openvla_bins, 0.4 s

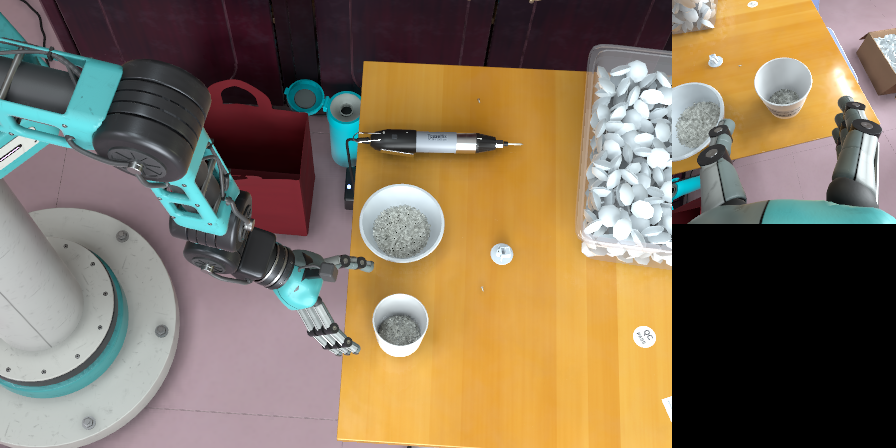R 24 111 1522, 77 41 49, -25 90 -37, 106, tips 0 -61 122, 19 60 123, 0 60 123, -19 60 123. Camera 1534, -3 -38 -92

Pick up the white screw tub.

136 133 131 128 128 128 235 128 132 128 128 124 128 128 124 128 128 124 128
